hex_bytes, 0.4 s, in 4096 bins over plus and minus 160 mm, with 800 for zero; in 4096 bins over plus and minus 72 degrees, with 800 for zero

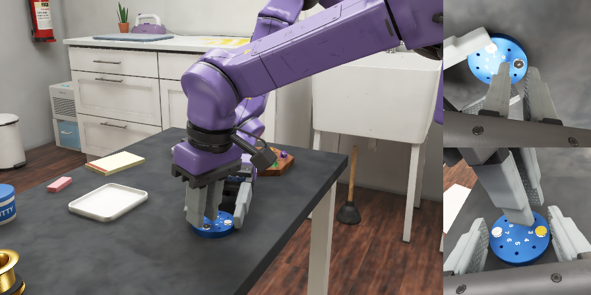R -17 326 605, -24 39 -89, -96 0 26, 69. L -34 314 586, -12 98 12, -71 0 -71, 20. Camera 348, 0 33 94, 100 1 0

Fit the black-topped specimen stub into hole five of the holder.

8008008008008008005378077FA84D80580D7F1CAC
